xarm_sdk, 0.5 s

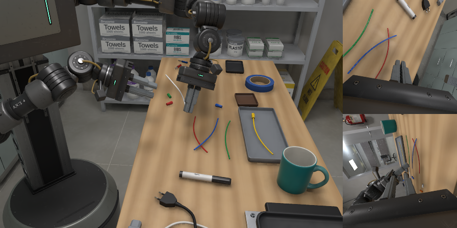R 547 185 157, 61 71 -34, -23 -25 -94, 22. L 612 276 87, 16 -47 -87, -50 -80 34, 3. Camera 1194 -294 587, -64 55 -54, 65 76 0
right.set_servo_cartesian([547.2, 184.7, 157.2, -110.2, 0.6, -40.8])
right.set_gripper_position(167)
left.set_servo_cartesian([612.1, 276.0, 87.5, 158.4, -21.2, -23.7])
left.set_gripper_position(22)

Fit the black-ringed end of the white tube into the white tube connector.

right.set_servo_cartesian([519.8, 179.5, 145.7, -107.7, 15.5, -53.3])
left.set_servo_cartesian([609.1, 202.2, 118.8, 146.2, -4.9, -4.4])
left.set_gripper_position(0)
